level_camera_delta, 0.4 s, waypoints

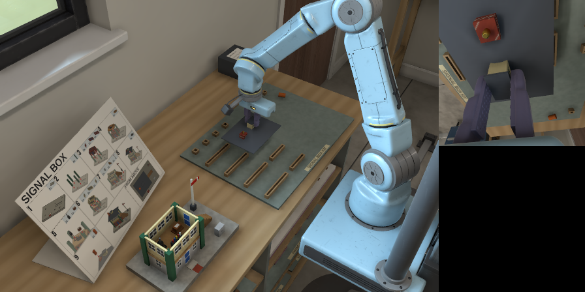R 87 899 1093, 0 100 0, -81 0 59, 21. Base. Camera 1062, 0 68 73, 100 0 0

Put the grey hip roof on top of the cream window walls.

R428455375499499500492 B500500500
